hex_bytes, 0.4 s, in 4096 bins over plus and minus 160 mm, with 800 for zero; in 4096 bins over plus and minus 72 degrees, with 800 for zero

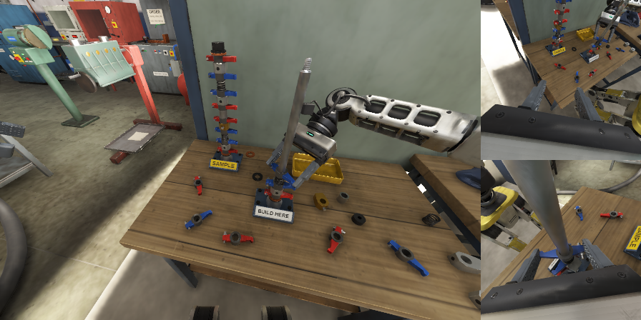R 109 290 282, -63 64 -44, -57 -1 82, 80. L -372 145 213, 63 64 44, 57 0 -82, 56. Base. Head 0 42. Camera 448, 0 66 75, 100 0 0

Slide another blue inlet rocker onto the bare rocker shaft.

7F18057F19678046D55C58008008008008008007D1800800800800800
